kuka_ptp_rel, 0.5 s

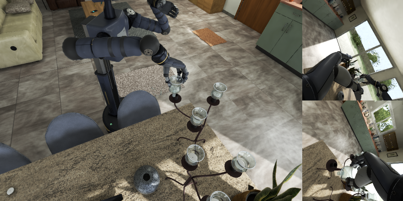R joints -22 125 31 83 -48 57 131, 574 -405 585, 27 -23 -93, 64 77 0, 38, tips 15 18 124, 21 69 125, 4 73 125, -12 71 122, -28 67 109. L joints 62 28 -12 143 53 -85 136, 410 65 708, 23 -97 13, -97 -21 16, 96, tips 15 12 123, 21 -106 124, 4 -106 125, -13 -107 122, -28 -104 102. Torso joints 804. Camera 621 -932 1087, -18 60 -78, 95 30 1

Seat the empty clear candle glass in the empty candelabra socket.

R: PTP_REL {A1 -1.62, A2 2.15, A3 0.18, A4 1.62, A5 1.25, A6 -2.27, A7 2.70}
R: GRIP(22.2)
R: SET_thumb({thumb_x 2.6, thumb_y 16.0, thumb_z -7.9})
R: SET_index({index_x -0.2, index_y -8.5, index_z -2.8})
R: SET_middle({middle_x 0.2, middle_y -5.7, middle_z -1.8})
R: SET_ring({ring_x -0.1, ring_y -1.7, ring_z -0.2})
L: PTP_REL {A1 -0.05, A2 0.01, A3 0.00, A4 -0.03, A5 -0.01, A6 0.05, A7 -0.04}
